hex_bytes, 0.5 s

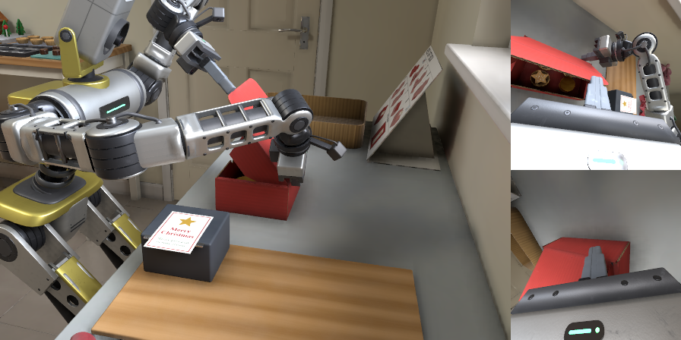R 94 399 865, 14 85 52, -16 53 -83, 0. L -51 223 926, 66 63 -42, -24 -34 -91, 0. Base. Camera 480, 1 40 92, 100 -2 0

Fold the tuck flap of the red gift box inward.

7EE7FD8037FF80C800FFF5E47239408018567F8FFF7FF800802
